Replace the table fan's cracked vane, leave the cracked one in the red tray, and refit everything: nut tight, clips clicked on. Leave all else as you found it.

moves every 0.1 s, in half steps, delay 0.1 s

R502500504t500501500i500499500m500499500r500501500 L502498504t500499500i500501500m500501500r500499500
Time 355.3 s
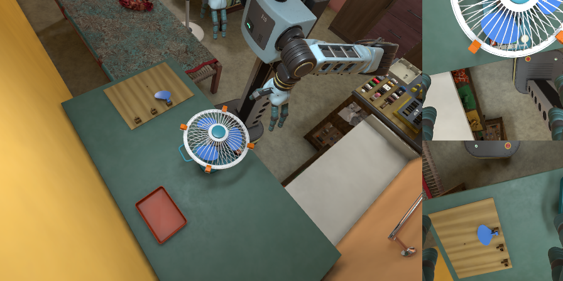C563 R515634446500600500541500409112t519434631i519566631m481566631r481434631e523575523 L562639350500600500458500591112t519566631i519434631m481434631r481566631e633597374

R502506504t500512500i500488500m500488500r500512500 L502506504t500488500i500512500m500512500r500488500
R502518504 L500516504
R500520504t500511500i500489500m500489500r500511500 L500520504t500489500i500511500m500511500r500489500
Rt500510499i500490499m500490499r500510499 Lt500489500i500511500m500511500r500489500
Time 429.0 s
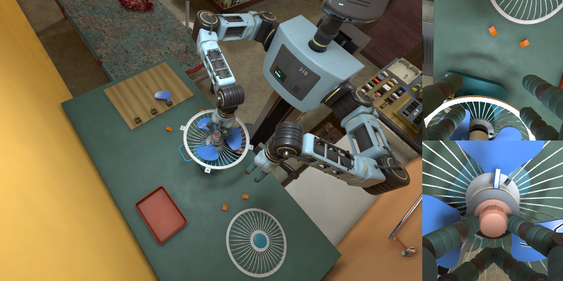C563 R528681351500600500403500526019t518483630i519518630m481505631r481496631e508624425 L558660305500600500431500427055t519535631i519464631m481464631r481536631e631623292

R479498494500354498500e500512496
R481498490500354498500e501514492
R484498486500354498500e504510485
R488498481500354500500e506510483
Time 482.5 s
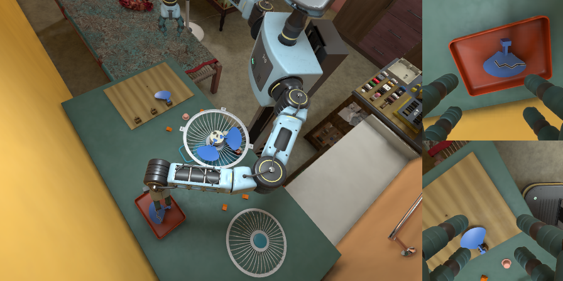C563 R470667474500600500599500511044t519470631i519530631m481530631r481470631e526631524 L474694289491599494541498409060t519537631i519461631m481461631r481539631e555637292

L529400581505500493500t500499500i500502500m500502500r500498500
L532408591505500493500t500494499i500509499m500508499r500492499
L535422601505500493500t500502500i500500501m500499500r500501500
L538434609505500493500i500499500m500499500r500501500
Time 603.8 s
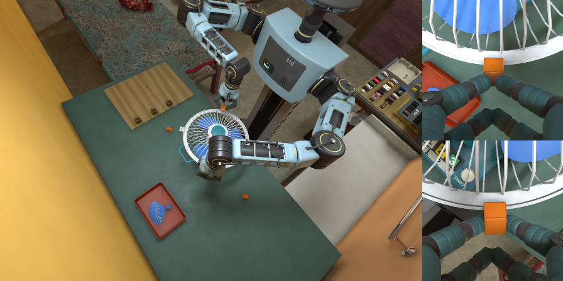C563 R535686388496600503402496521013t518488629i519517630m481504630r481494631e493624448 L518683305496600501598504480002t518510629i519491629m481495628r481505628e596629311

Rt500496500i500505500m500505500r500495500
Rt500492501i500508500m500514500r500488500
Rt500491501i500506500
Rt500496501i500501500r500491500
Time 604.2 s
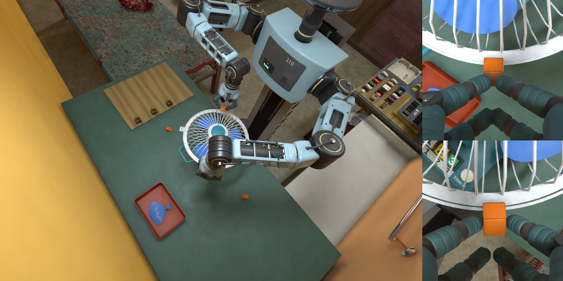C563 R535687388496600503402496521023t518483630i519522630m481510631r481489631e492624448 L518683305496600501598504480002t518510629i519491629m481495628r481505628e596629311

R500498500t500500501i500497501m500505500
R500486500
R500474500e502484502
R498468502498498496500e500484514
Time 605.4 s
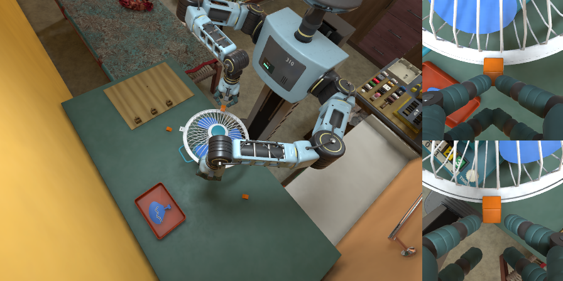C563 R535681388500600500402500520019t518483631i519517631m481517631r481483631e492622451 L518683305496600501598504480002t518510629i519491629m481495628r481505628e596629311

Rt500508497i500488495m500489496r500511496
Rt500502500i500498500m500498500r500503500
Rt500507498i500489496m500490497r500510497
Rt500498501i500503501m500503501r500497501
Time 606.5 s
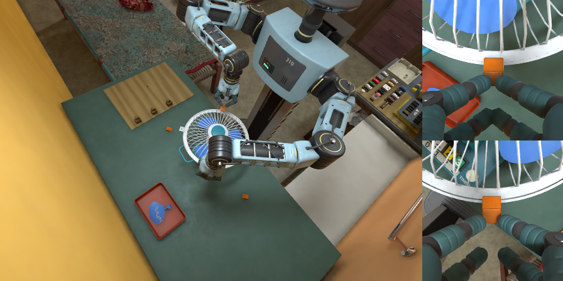C563 R535681388500600500402500520010t518487631i519513631m481513631r481487631e492622451 L518683305496600501598504480002t518510629i519491629m481495628r481505628e596629311

R502512500
R502514502 L500504500
R502514502 L500506500
R500514502 L500510500
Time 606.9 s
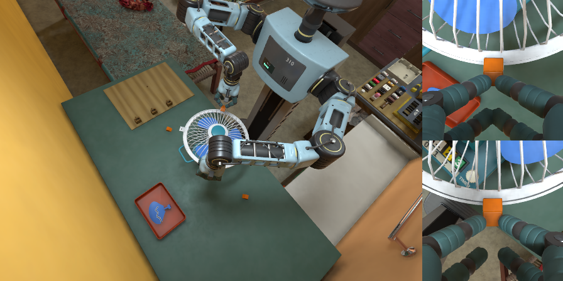C563 R535682388500600500402500520010t518487631i519513631m481513631r481487631e492623451 L518683305496600501598504480002t518510629i519491629m481495628r481505628e596629311

R500516502 L500512500
R500518502 L500516500
R500520500m500499500r500501500 L500518500
R500522500t500504499i500494499m500493498r500507498
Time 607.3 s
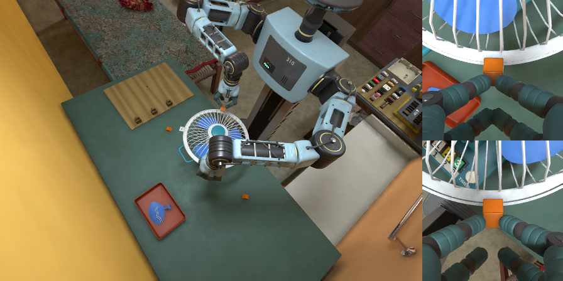C563 R535683388499600499402499520012t518486631i519514630m481513631r481487631e492623451 L518683305495600501598505480002t518510628i519491629m481495628r481505628e596629311

Rt500506498i500492498m500492497r500508497 L500520500
R502518500
Ri500493499
hold
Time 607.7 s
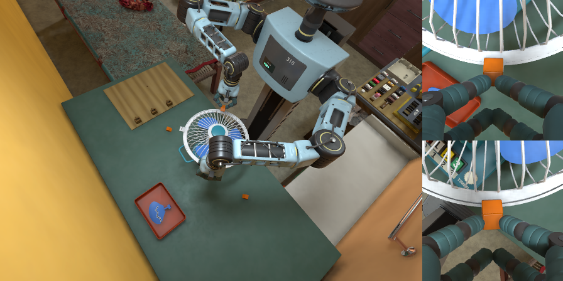C563 R535684388499600499402499521012t518485631i519514629m481507629r481493629e492624451 L518683306495600501598505480002t518510628i519491629m481495628r481505628e596629311

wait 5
R502518500
R502522500
R502524500
R502526500
Ri500489497m500497499r500503499
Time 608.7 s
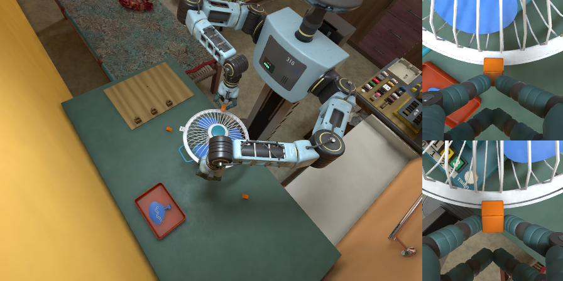C563 R535686388499600499402499520014t518485631i519516630m481507629r481493629e492625450 L518683306495600501598505480002t518510628i519491629m481495628r481505628e596629311

Rt500507498i500488496m500496498r500504498
Rt500508497i500486495m500495497r500506497
Rt500509497i500485495m500494497r500507497
Ri500484494m500493497r500508497
R500506500t500510496i500482493m500492496r500509496 L500518500
R500504500t500511496i500481492m500490495r500510495 L502512500
R500500500i500480492m500489495r500510495 L502508500
R500492500t500512496i500478491m500488494r500512494 L502504500
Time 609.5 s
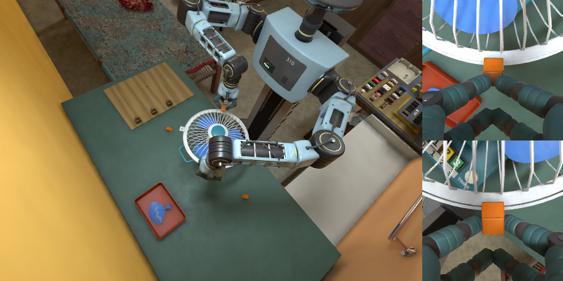C563 R535687388500600500402500520013t518486630i519515630m481506628r481495628e492625450 L518683306496600501598505480002t518510628i519491629m481495628r481505628e596629311

R500486500t501513495i500477490m500487494r500513493 L500502500
R500482500t501514494i500477489m500486493r500514492
R502482500t500515494i500476488m500485492r500515492 L502500500
R502486502t500516493i500475487m500484491r500516491
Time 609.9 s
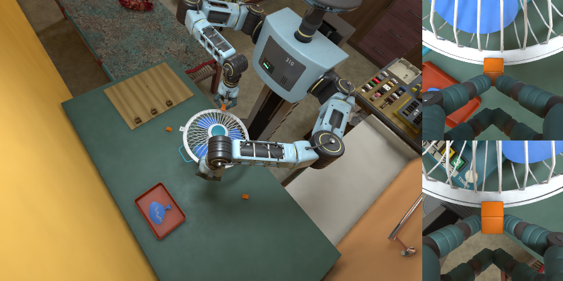C563 R535684388500600500402500520013t519485631i519515631m481506628r481495628e492624450 L518683305496600501598504480002t518510629i519491629m481495628r481505628e596629311

Rt500517493i500474486m500483490r500517490
Ri500472485m500482489r500518489 L502502500
Rt500518492i500471484m500481489r500519488
Rt500519491i500470483m500480488r500520487
hold
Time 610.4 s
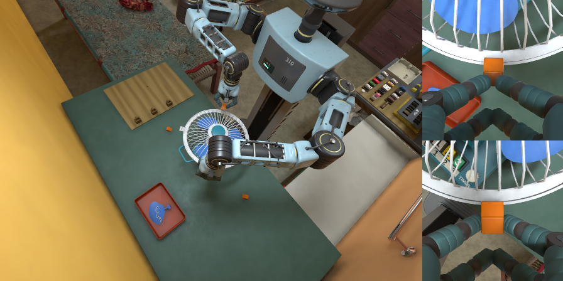C563 R535683388500600500402500520013t519485631i519515631m481505628r481495628e492623451 L518683305496600501598504480002t518510629i519491629m481495628r481505628e596629311

Rt500520490i500468481m500478486r500522486
hold
R502502498t500521490i500466479m500476484r500524484
Rt500522490i500465478
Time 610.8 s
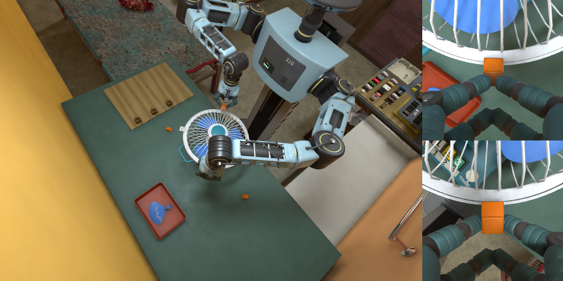C563 R535683388500600500402500520013t519486630i519515631m481505628r481495628e492623451 L518683305496600501598504480002t518510629i519491629m481495628r481505628e596629311

Rt500523489i500464476m500475482r500525482
Ri500463475m500474481r500526481
Rt500524488m500473481r500527481
Rt500525487i500462473m500472480r500528479
R502502502i500461472m500471479r500529478
R502508502t500526486i500460471m500471478
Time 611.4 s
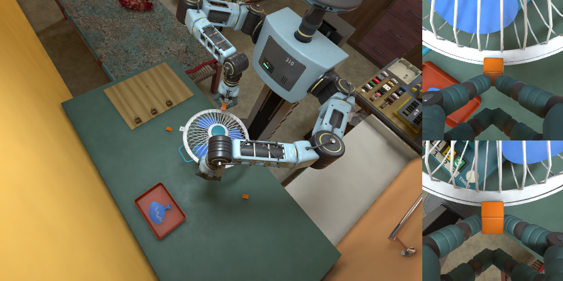C563 R535683388500600500402500520012t519486630i519514630m481505628r481495628e492623450 L518683305496600501598504480002t518510629i519491629m481495628r481505628e596629311

R502514502i500460470m500470477r500530477
R502516502t500527485i501459469m500469476r500531475
R502514502t500528485i501458468m500468475r500532475
Rt500528484i501458466m500468474r500533473
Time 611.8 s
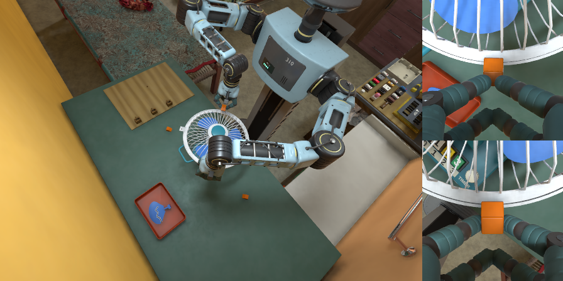C563 R535685388500600500402500520012t519486630i519514630m481505628r481495628e492624450 L518683305496600501598504480002t518510629i519491629m481495628r481505628e596629311

Rt500529483i501457465m500467473r500533472
Rt500530483i501456464m500466472r500534471
Rt500530482i501456463m500466471r500535470
hold
Rt500516493i500473486m500480488r500520488
Rt500500501i500500501m500500501r500499500
Rt500498500i500502500m500502500r500498500
Rt500496500i500504500m500504500r500496500
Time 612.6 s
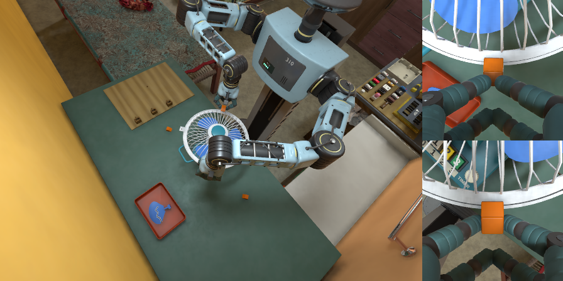C563 R535686388500600500402500520014t519485631i519515631m481505628r481495628e492625450 L518683305496600501598504480002t518510629i519491629m481495628r481505628e596629311

Rt500495499i500505499m500509500r500492500
Rt500494500i500505500m500510502r500490502
Rt500498500i500502500m500510502r500490502
Rm500507502r500493502
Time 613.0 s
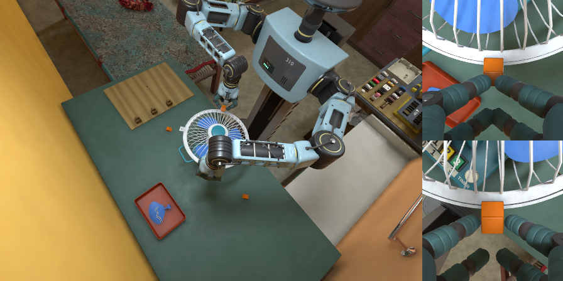C563 R535686388500600500402500520024t519480631i519520631m481513629r481487629e492625450 L518683305496600501598504480002t518510629i519491629m481495628r481505628e596629311

hold
Rm500503501r500497501
R502496500
R502488500
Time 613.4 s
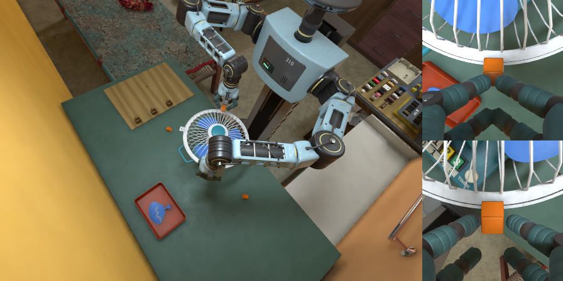C563 R535686388500600500402500520025t519479631i519520631m481520631r481480631e492625450 L518683305496600501598504480002t518510629i519491629m481495628r481505628e596629311

R502480500t500501500i500497499m500497499r500503499
R500476502t500507498i500489497m500488496r500512496
R500478502t500504500i500496500m500495500r500505500
R500484502t500503501i500497501m500497501r500503501
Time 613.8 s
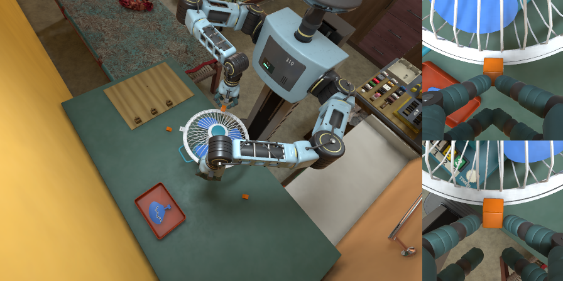C563 R535683388500600500402500520016t519483630i519516630m481515629r481485629e492624450 L518683305496600501598504480002t518510629i519491629m481495628r481505628e596629311

R502490500t500502502i500504502m500499502r500501502
Rt500503501i500504501m500497501r500503501
Rt500505500m500496500r500504500
Rt500506500m500495500r500505500
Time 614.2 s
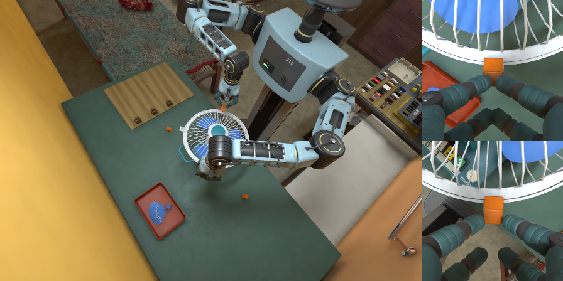C563 R535681388500600500402500520016t519486631i519518631m481512631r481488631e492623451 L518683305496600501598504480002t518510629i519491629m481495628r481505628e596629311

Rt500506500m500495500r500505500
Rt500506500m500495500r500505500
Rt500505500m500495500r500505500
Rt500513493i500479492m500482490r500518490
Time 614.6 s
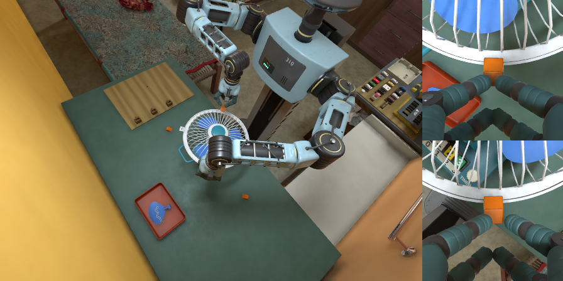C563 R535681388500600500402500520010t519493632i519519631m481507631r481493631e492623450 L518683305496600501598504480002t518510629i519491629m481495628r481505628e596629311

Rt500523485i500463479m500467476r500533476
Rt500529477i500456467m500459461r500541461
Rt500523483i500468476m500463467r500537467
Rt500517488i500475483m500469476r500531476
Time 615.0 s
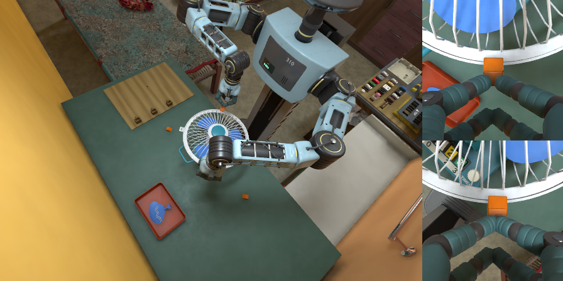C563 R536681388500600500402500520000t519499628i519508628m481504630r481495630e492623450 L518683305496600501598504480002t518510629i519491629m481495628r481505628e596629311

Rt500511493i500483490m500477484r500523484
R502504500t500505497i500492496m500486491r500514491
R504508500t500499500i500502500m500495496r500505496
R504512500t500496501i500507502m500501499r500500499 L500506502
R502514500t500496501r500500499 L500510502
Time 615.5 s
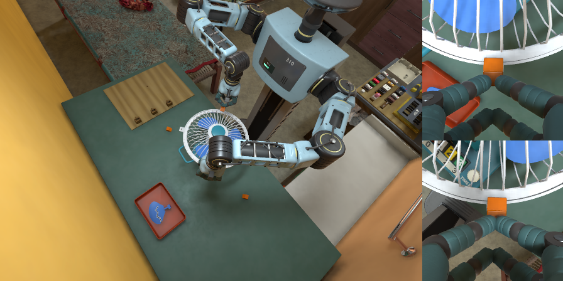C563 R536682388500600500402500520000t519497628i519510628m481506630r481494630e492623450 L518683305496600501598504480002t518510629i519491629m481495628r481505628e596629311

R502518502t500496503i500505503m500502501r500498501 L500512502
R500522502 L500516502
R500524500r500500501 L500518500
R498528500t500497503i500504503m500499501r500501501e500506496
